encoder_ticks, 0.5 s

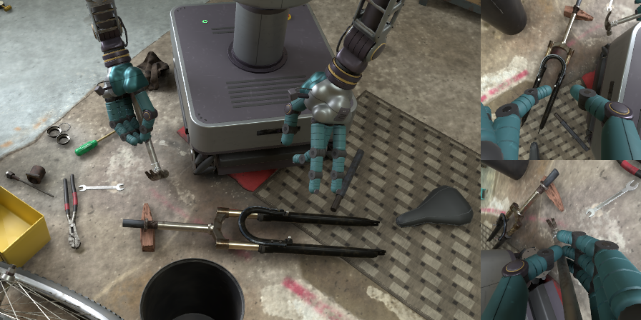R joints 63 118 -41 68 130 74 -44, 196 -417 142, 64 20 -75, -43 -71 -56, 0, tips 0 -11 230, 37 4 231, 0 13 234, -37 13 235. L joints -9 93 -18 101 132 26 -114, 491 -16 352, 7 -37 -93, -98 -17 0, 40, tips 0 36 232, 37 -164 206, 0 -33 235, -37 -164 206. Torso joints 16. Camera 1372 -420 1402, -62 18 -76, 20 98 7
2767,3392,1578,2825,3524,2891,1547,0,0,-11,230,37,4,231,0,13,234,-37,13,235,1946,3105,1838,3192,3546,2347,749,40,0,36,232,37,-164,206,0,-33,235,-37,-164,206,16

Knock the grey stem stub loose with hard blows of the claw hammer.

2781,3394,1582,2810,3511,2889,1549,0,0,-2,226,37,4,231,0,5,230,-37,-5,227,1945,3104,1838,3193,3547,2348,748,41,0,36,232,37,-165,206,0,-33,235,-37,-164,206,16
